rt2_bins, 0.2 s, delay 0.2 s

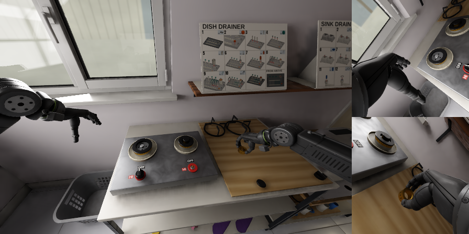R 588 -205 927, 1 2 -100, 79 61 2, 28, tips 13 19 104, 21 59 105, 5 60 105, -9 36 47, -18 35 43. L 387 416 1087, 0 0 -100, -100 0 0, 81, tips 13 10 103, 18 -89 104, 3 -90 105, -11 -90 102, -24 -88 86. Base. Camera 139 20 1373, 80 19 -56, 23 -97 0

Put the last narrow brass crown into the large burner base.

0 128 128 128 128 128 128 213 128 128 128 128 128 128 128 128 128 128 128 128 128 128 128 128 128 128 128 128 128 0 128 128 128 128 128 128 128 128 128 128 128 128 128 128 128 129 125 150
